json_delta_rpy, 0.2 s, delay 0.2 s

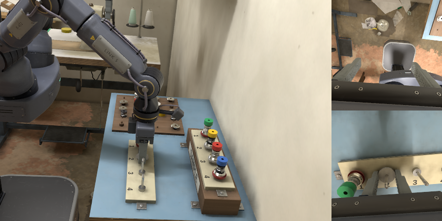R 494 -448 878, 0 0 -100, -2 -100 0, 35. L 356 206 1124, 0 0 -100, 0 -100 0, 110. Base. Camera 430 -1270 1451, 13 88 -46, 99 -9 11

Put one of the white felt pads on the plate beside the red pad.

{"right": {"position": {"x": 0.1, "y": 0.3, "z": 0.0}, "grip": 0.45}}
